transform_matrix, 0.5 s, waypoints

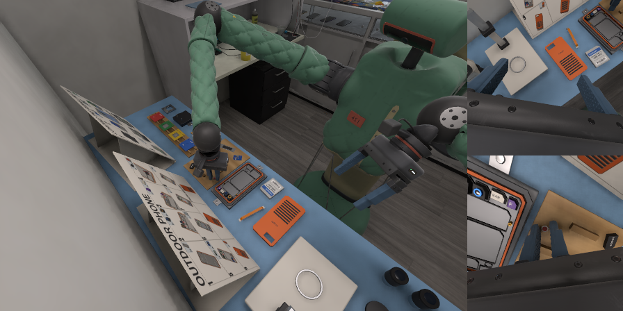R 695 -259 839, 0 0 -100, 67 -74 1, 16. L 553 114 1067, 62 -27 -73, -65 -70 -30, 110. Base. Camera 914 156 1483, -40 -52 -75, -77 64 -4
right matrix: 0.745 0.667 0.004 0.695 0.667 -0.745 -0.004 -0.259 0.000 0.006 -1.000 0.839; gripper: 0.016
left matrix: 0.430 -0.654 0.622 0.553 -0.663 -0.697 -0.273 0.114 0.612 -0.295 -0.733 1.067; gripper: 0.110
base: 0.000 0.000 0.000

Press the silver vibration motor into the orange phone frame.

right gripper: 0.008
left matrix: 0.430 -0.654 0.622 0.553 -0.664 -0.696 -0.273 0.114 0.612 -0.296 -0.734 1.067
